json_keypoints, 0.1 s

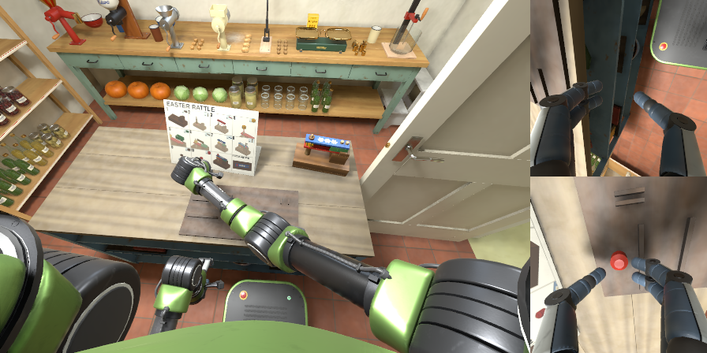R 520 271 62, -1 0 -100, -100 6 1, 36, tips 0 -27 145, 12 26 147, -12 26 147. L 189 215 32, 41 1 -91, -91 0 -41, 44, tips 0 30 145, 12 -30 146, -12 -30 146. Base. Camera 101 6 820, 54 3 -84, 6 -100 0
{"right": {"points": [520.6, 270.6, 181.7, 547.6, 269.0, 61.6, 492.2, 272.2, 61.9], "thumb": [0.0, -26.9, 145.2], "index": [11.5, 25.7, 146.8], "middle": [-11.5, 25.9, 146.6]}, "left": {"points": [139.6, 214.4, 141.8, 160.2, 215.1, 19.4, 218.1, 215.1, 45.6], "thumb": [0.0, 30.3, 144.8], "index": [11.5, -30.4, 146.3], "middle": [-11.5, -30.4, 146.3]}, "base": [0.0, 0.0, 0.000]}

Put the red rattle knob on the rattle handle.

{"right": {"points": [520.6, 270.6, 181.6, 547.6, 269.0, 61.4, 492.2, 272.2, 61.7], "thumb": [0.0, -27.1, 145.3], "index": [11.5, 25.8, 146.9], "middle": [-11.5, 25.6, 146.7]}, "left": {"points": [139.6, 214.3, 141.7, 161.8, 215.2, 19.9, 216.5, 215.1, 44.7], "thumb": [0.0, 30.2, 145.7], "index": [11.5, -29.7, 146.5], "middle": [-11.5, -29.7, 146.5]}}
